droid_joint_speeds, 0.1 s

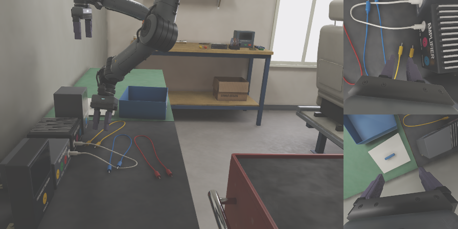R joints 28 -11 -29 84 11 -114 21, 515 3 375, 0 0 -100, 0 100 0, 94. L joints 2 27 -46 80 -8 -83 -37, 317 289 63, -1 47 -88, 100 1 0, 33. Torso joints 784. Base. Camera -149 1301 511, 17 -93 -33, -98 -20 4

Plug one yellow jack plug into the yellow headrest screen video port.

[0.00, 0.00, 0.00, 0.00, 0.00, 0.00, 0.00, 0.00, 0.01, 0.02, 0.00, -0.13, 0.00, 0.13, -0.01, 0.76, 0.000, 0.000, 0.000, 0.00]
